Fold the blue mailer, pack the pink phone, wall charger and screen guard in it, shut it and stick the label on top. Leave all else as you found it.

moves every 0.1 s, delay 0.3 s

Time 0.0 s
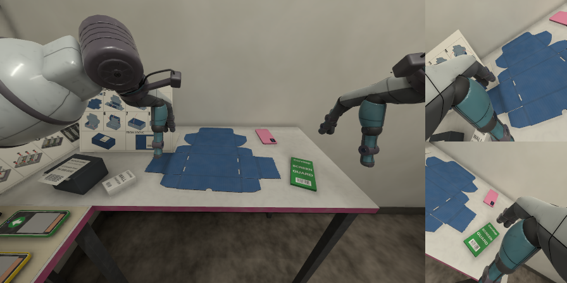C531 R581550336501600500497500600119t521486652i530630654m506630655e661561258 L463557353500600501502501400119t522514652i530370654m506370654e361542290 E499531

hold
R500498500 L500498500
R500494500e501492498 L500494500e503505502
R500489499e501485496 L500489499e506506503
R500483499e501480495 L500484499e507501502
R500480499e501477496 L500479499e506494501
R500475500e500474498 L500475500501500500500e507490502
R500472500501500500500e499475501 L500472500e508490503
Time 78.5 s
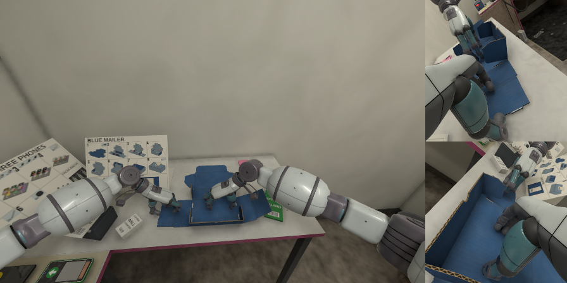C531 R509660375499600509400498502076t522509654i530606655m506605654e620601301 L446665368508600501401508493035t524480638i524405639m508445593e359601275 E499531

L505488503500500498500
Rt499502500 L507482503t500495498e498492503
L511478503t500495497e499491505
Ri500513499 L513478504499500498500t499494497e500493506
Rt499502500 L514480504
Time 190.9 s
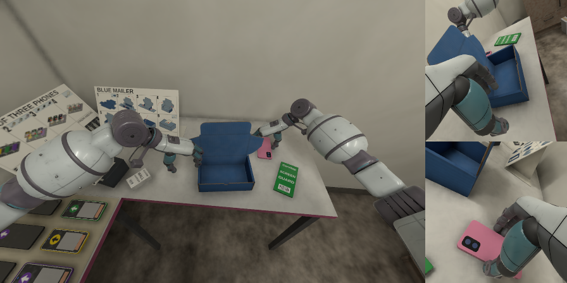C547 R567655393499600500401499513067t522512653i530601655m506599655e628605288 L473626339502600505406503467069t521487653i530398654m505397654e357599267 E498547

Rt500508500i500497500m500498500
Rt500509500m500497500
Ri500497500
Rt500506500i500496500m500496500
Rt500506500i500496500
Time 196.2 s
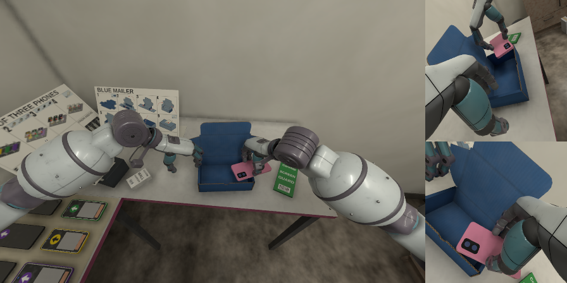C547 R534629343499600501471499596049t520522653i530589655m506594655e636615263 L473627339502600505406503467069t521487653i530398654m505397654e357599267 E498547

R469500498500509499500e460514520
R487499499e483505508
Re498500502
hold
hold
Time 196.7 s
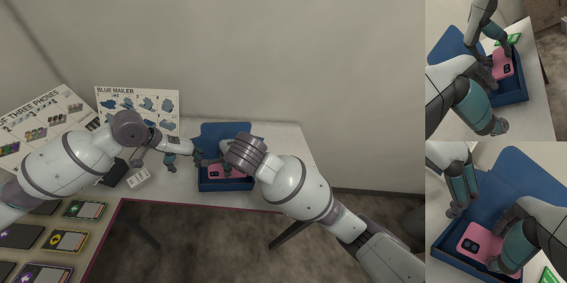C547 R511630342500600501496499600049t520522653i530589655m506594655e608630278 L473627339502600505406503467069t521487653i530398654m505397654e358599267 E498547

hold
R499500501
hold
R500500500
hold
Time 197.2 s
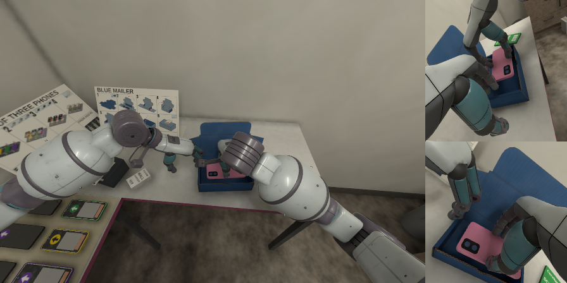C547 R511630342500600501495499600049t520522653i530589655m506594655e607630278 L473627339502600505406503467069t521487653i530398654m505397654e357599267 E498547

hold
hold
R500508505
R500517510
R500523511
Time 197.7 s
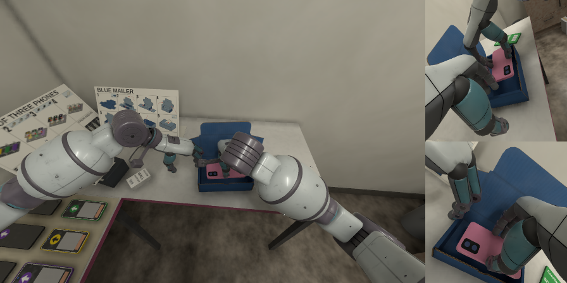C547 R511630342500600501495499600049t520522653i530589655m506594655e607630278 L473627339502600505406503467069t521487653i530398654m505397654e357599267 E498547

R500522508
R501522504
R500522501
R500522500e505503490
R500522499e505503490
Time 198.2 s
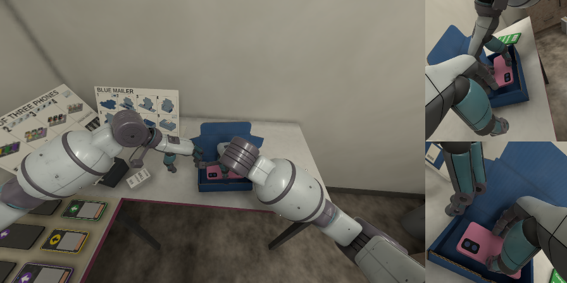C547 R511640346500600500495500600049t520522653i530589655m506594655e608631274 L473627339502600505406503467069t521487653i530398654m505397654e357599267 E498547

R500520500e504503491
R500518500e502503492
R500513500e502502494
R500509499
R500505500
